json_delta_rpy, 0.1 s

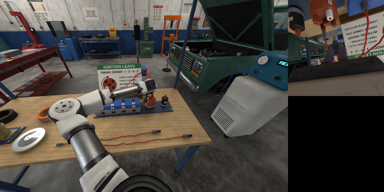R 870 -53 238, 78 -2 -63, 2 100 0, 15. Base. Camera 256 -3 655, 79 -3 -62, -4 -100 0

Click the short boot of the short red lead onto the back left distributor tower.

{"arm": {"position": {"x": 14.5, "y": -0.6, "z": -12.0}, "grip": 0.00}}
